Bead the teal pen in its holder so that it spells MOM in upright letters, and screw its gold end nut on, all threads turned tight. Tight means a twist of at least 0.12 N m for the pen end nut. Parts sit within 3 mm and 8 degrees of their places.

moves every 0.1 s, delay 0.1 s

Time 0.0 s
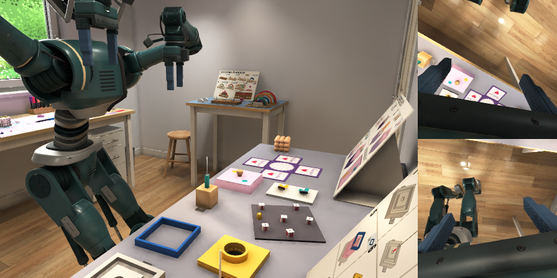C515 R437500433500600500486499401110e369461407 L473522505499600500513500599110e480481578

hold
B503498496
B511494486
B522488471
B533481457
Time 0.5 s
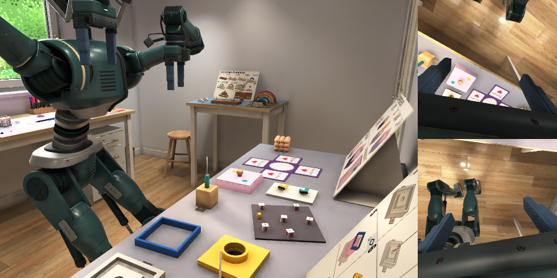C515 R437500429500600499481499402110e368460405 L476521498500600500518500598110e487481571

B541475446
B547471438
B552468433
B554467430
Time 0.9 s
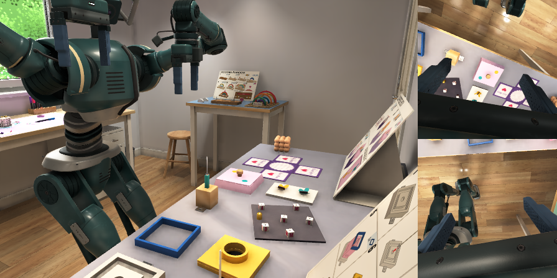C515 R436500405500600499464499407110e364461395 L487522467499600500535500594110e511481536

B553467430
B549468433
B545472439
B538477449
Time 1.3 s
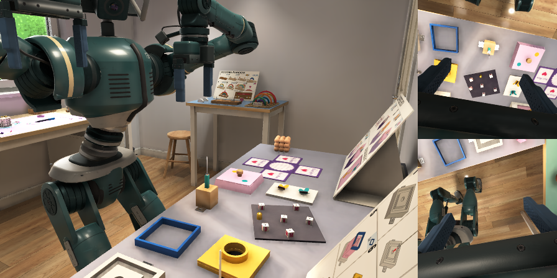C515 R431500382499600500447500415110e360461387 L493522434499600501552500586110e526481503

B529482461
B519488474
B509495488
hold
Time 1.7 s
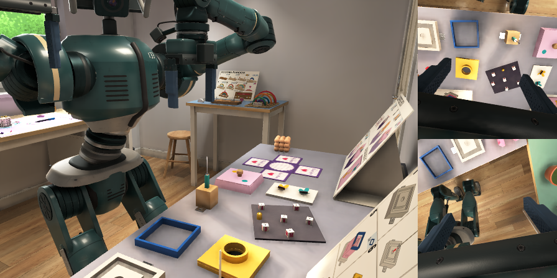C515 R426500369500600500439500421110e354461381 L492522414500600501561500580110e535481475

hold
hold
hold
hold
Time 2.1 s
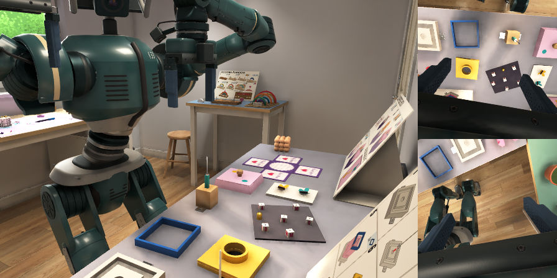C515 R426500370499600500439499421110e354461381 L492522415500600501560500580110e535481475

hold
L504507499500496500460
L508515497499492500460
L515525495499490500460
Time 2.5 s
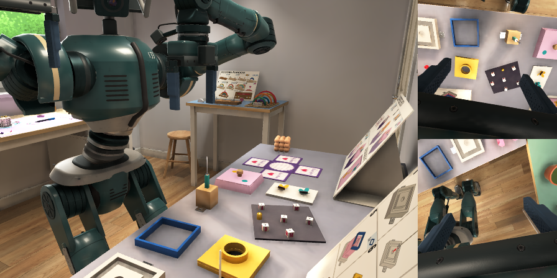C515 R426500370499600500439499421110e354460381 L494524414500600500557500582110e535481475

L521533494500489500500
L526537492500488500500
L531538491500488500500
L533538490500487500460
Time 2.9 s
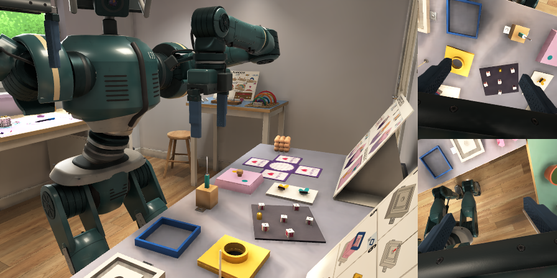C515 R426500370499600500439499421110e354461381 L503538411500600500542500591104e539489476

L534537490499487500460
L534535490499487499460
L535535490500487499460
L536535489500487500460
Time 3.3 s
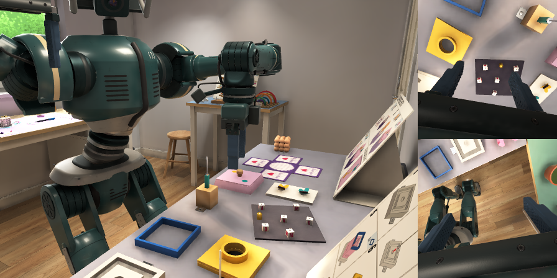C515 R426500370499600500439499421110e354461381 L518554407500600500524500597068e542497478

L537534489499487500460
L537533489499487500500
L536533489500488500500
L532532490500488500500
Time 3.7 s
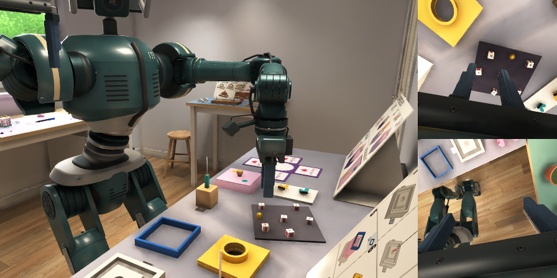C515 R426500370499600500439499421110e354461381 L534570403499600500504500600032e542506477

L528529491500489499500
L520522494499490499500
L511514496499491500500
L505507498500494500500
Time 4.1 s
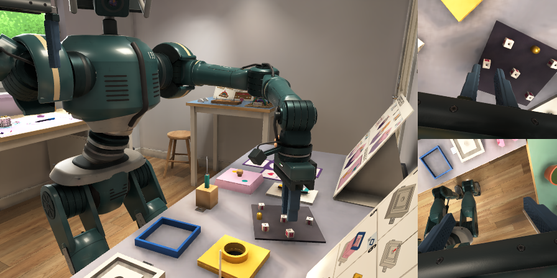C515 R426500370499600500439499421110e354461381 L545582400500600500486500599024e539514473

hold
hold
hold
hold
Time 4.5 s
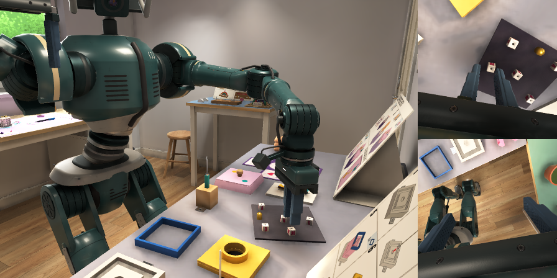C515 R426500370499600500439499421110e354461381 L546582399500600500484500599024e539514473

L503503505
L507506510
L508508512
L507507511
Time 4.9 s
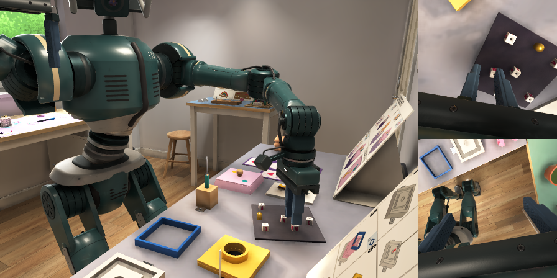C515 R426500370499600500439499421110e354461381 L548584402500600500484500599024e540514475

L503504507
hold
hold
hold
L502502502500499500500
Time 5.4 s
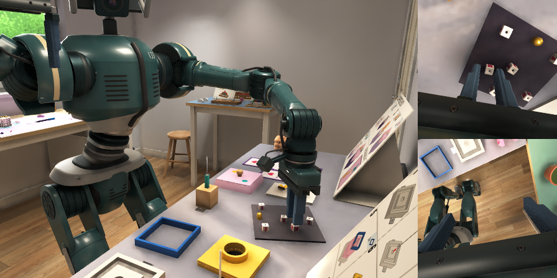C515 R426500370499600500439499421110e354461381 L549586404500600500484500599024e541515477

L504504504
L503506503
L502508501
L501510500
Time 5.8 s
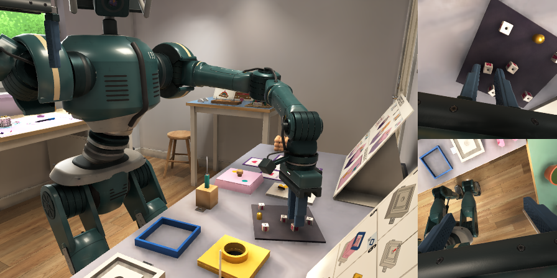C515 R426500370499600500439499421110e354461381 L550587406500600500483500599024e542516478

L500510500
L500508500
L500505500
hold
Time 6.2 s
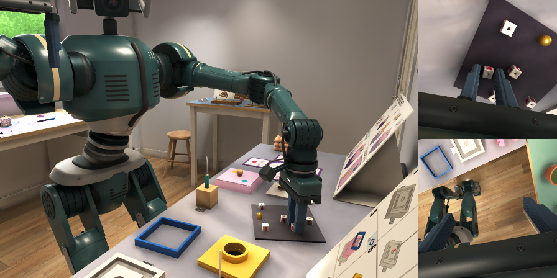C515 R426500370499600500439499421110e354461381 L550591406500600500483500599024e541518478

hold
L500500500499500500486
hold
hold
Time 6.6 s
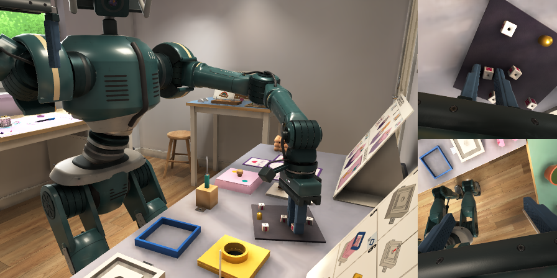C515 R426500370499600500439499421110e354461381 L550592406500600499483501599019e541518478

hold
L500498500501499500500
L498492501500494500500
L495484503500490500500
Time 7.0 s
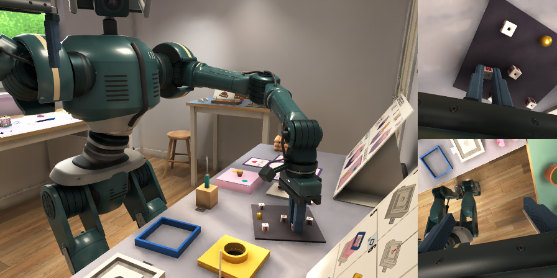C515 R426500370499600500439499421110e354461381 L550591406500600500482500598014e541518478

L489474509500487500500
L481468515500486500500e510478519
L473466520500485500500
L468468524501485501500
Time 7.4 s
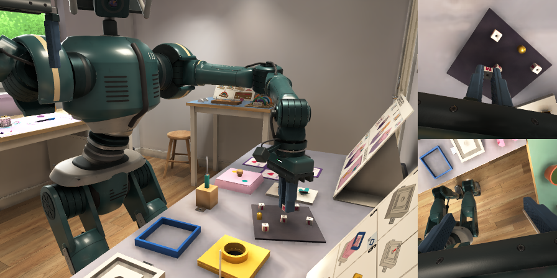C515 R426500370499600500439500421110e354461381 L544579410501600499463501593014e544512483

L465470526501484501500
L463473527501483501500
L462476528500483501500
L462478529500484501500
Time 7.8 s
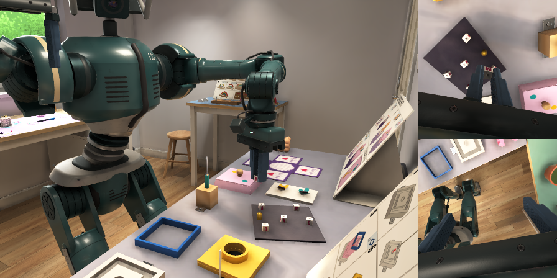C515 R426500370499600500439499421110e355461381 L528566421501600499441501581014e547504493

L461481529501484501500
L460483529501484501500
L461487528501484501500
L466491525501485500500
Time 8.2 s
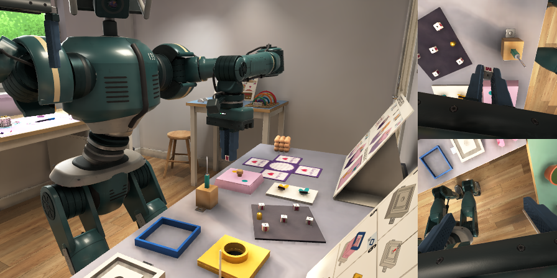C515 R426500370499600500439499421110e355461381 L511558434500600499423501564014e548499499

L474496519501487500500
L483499512500489501500
L491500506500493501500
hold
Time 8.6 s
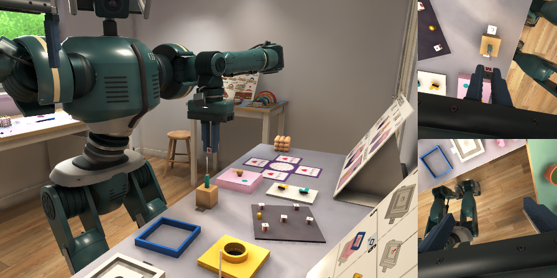C515 R426500370499600500439499421110e355461381 L501556441500600500413500549014e548497500

hold
hold
L500501499500499500500
L499501497
L498501495500499500500
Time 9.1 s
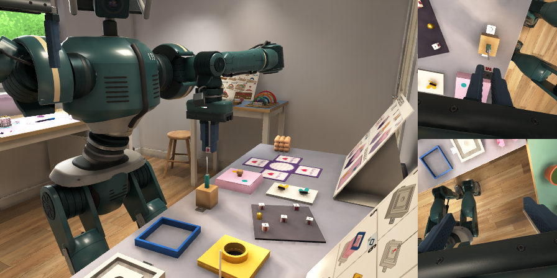C515 R426500370499600500439499421110e355461381 L501556441500600500412500548014e548497500

L498501495
L498502495
L499502495
L499503496
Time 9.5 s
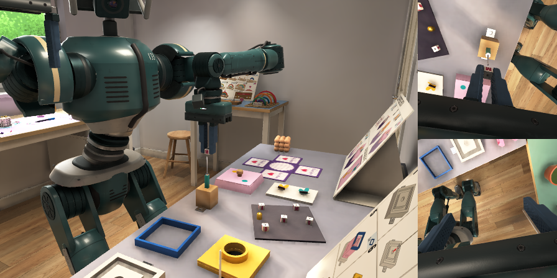C515 R426500370499600500439499421110e355461381 L500557439500600500412500547014e548497497

L499504497
L499504497
L500505499
L500505500
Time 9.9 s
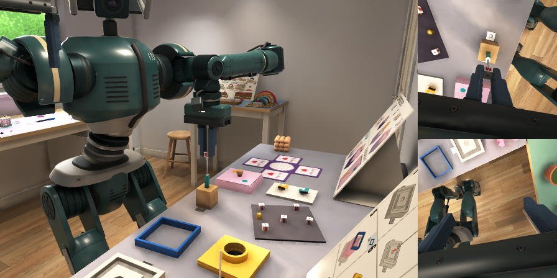C515 R426500370499600500439499421110e355461381 L500558437500600500412500547014e547498495

L500505500e500500499
L500506500e500499499
L500506500
L500505501
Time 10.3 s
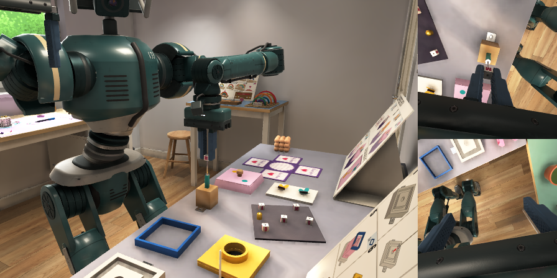C515 R426500370499600500439499421110e354460381 L500561437500600500412500547014e547498495

L500505500
L500505500
L500505500
L500505500
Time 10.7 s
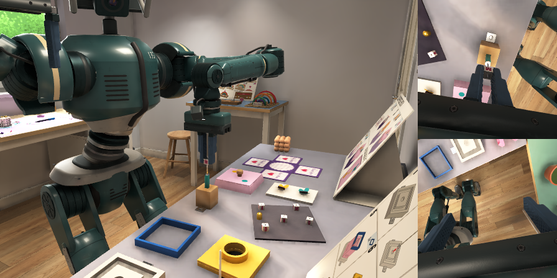C515 R426500370499600500439499421110e354460381 L500563437500600500412500547014e547500495

L500506500
L500506500
L500505500
L500505500
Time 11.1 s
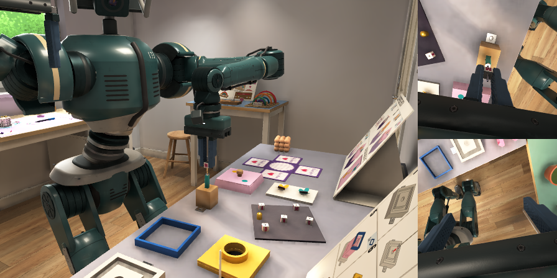C515 R426500370499600500439499421110e354460381 L500566437500600500412500547014e548501495

L500505500
L500505500
L500505500
L500506500
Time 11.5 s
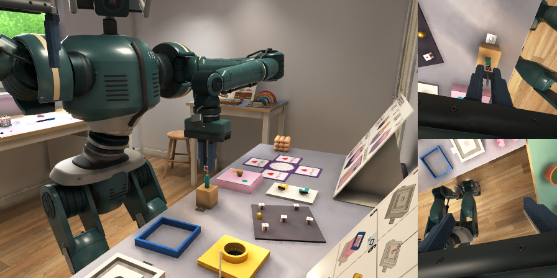C515 R426500370499600500439499421110e354460381 L500568437500600500412500547014e548502494

L500506500
L500505500
L500503500
L500500500
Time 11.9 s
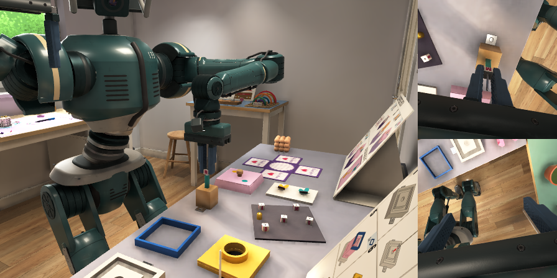C515 R426500370499600500439499421110e354460381 L500570437500600500412500547014e548503494

hold
hold
L500500501
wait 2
L500500500500499500510
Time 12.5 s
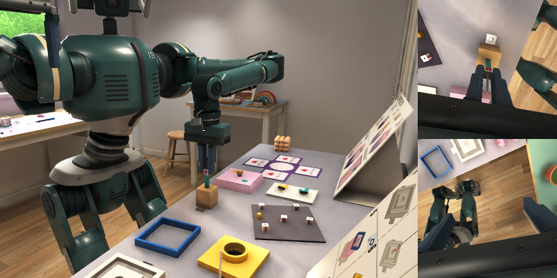C515 R426500370499600500439499421110e354460381 L500570438500600500412500547014e548504494

L501499501
L503494504
L506488509
L513480513
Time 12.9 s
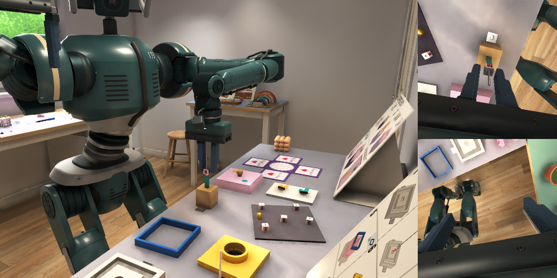C515 R426500370499600500439499421110e354460381 L501568439500600500411500546024e548503496

L521473515
L531473510
L539478503
L544487493
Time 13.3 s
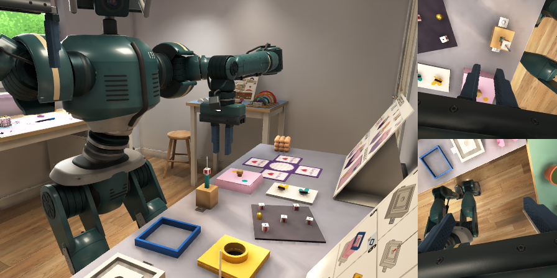C515 R426500370499600500439499421110e354460381 L512557444500600500411500546024e549498507

L546495484
L544504478
L542510475e500503487
L540515473
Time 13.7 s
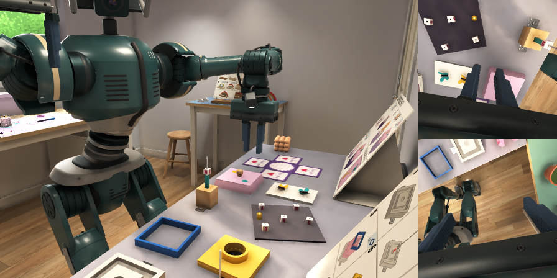C515 R426500370499600500439499421110e354460381 L531556437500600500411499546024e549499510

L538518472499499499500
L535522471
L533525471
L530529471
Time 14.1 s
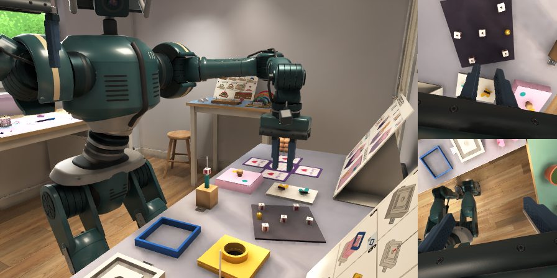C515 R426500370499600500439499421110e354461381 L548565425500600500411500545024e549502501

L527532473500499500500
L522534478
L516534483
L509528489499500499500
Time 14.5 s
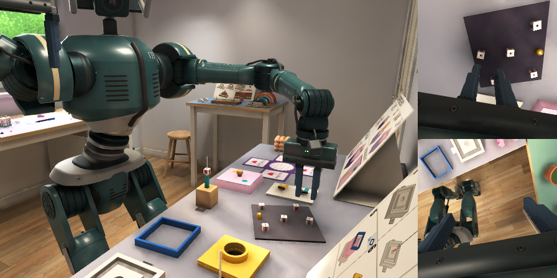C515 R426500370499600500439499421110e354461381 L559578415499600501411499545024e546510488

L504519494
L501509498
hold
hold
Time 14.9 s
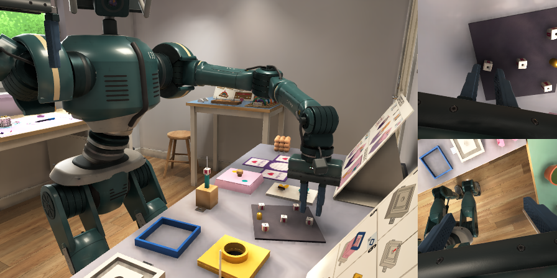C515 R426500370499600500439499421110e354461381 L560585413500600500411500545024e544514484

hold
L500506500500499500500
L500511500
L500513500500499500500
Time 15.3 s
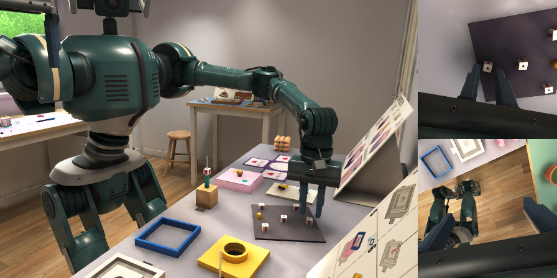C515 R426500370499600500439499421110e354461381 L560587413500600500410500544024e544515484

L500512499
L500509500
L500505500
hold
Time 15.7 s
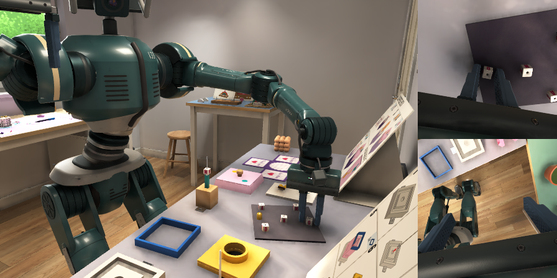C515 R426500370499600500439499421110e354461381 L560592413500600500410500543024e544518484

hold
L500500500500500500486
hold
hold
hold
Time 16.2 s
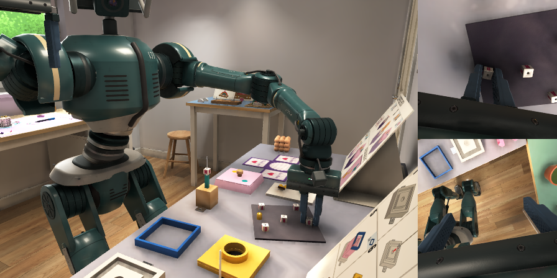C515 R426500370499600500439499421110e354461381 L560592413500600500410500543014e544518484

L499498500
L498492501
L494483503
L484473507
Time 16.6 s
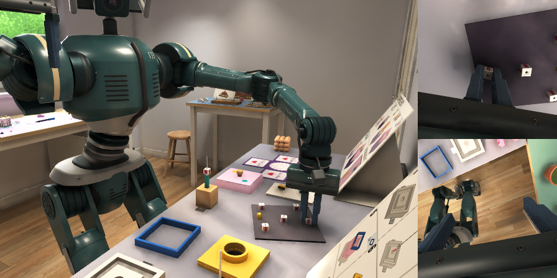C515 R426500370499600500439499421110e354461381 L560589413500600500410500543014e544516485

L474467512500501500500
L466466516
L461469518e506480519
L458472519501501500500e504480517
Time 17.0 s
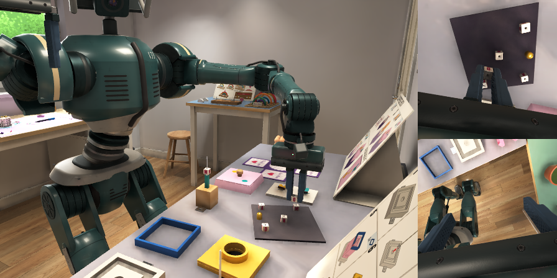C515 R426500370499600500439499421110e354460381 L547575418501600499410501544014e548507494

L456474521
L454477521
L454479521
L453481521501501501500
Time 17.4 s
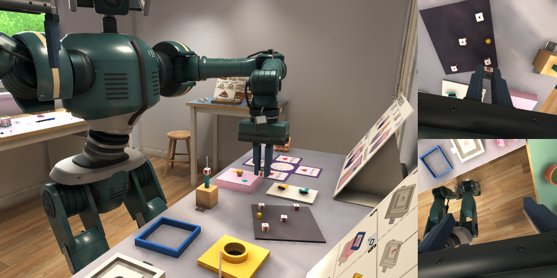C515 R426500370499600500439499421110e354460381 L531565426501600499411501545014e549502499

L452484522
L454488521e498491497
L458492519e498491495
L468496514e498493494
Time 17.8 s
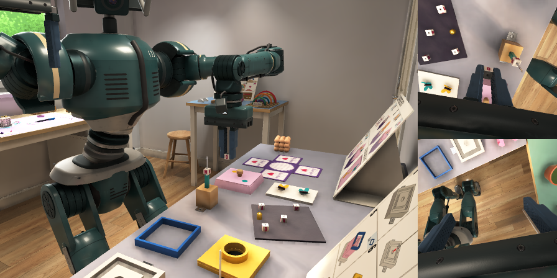C515 R426500370499600500439499421110e354460381 L511558435501600500411501546014e548498500

L479498509500501501500e499496496
L489500505e499499497
Le500501499
hold
